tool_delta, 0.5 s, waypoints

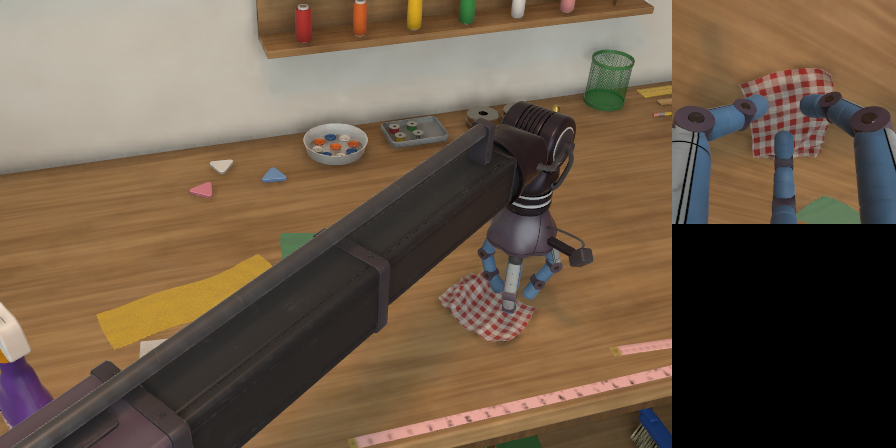R 242 726 802, 2 100 -1, -98 2 -18, 31, tips 0 -23 147, 21 12 146, -20 12 147. Camera 1580, 0 60 80, 100 0 0

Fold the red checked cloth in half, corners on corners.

R516491500500501476501t500500500i501500500m500500500
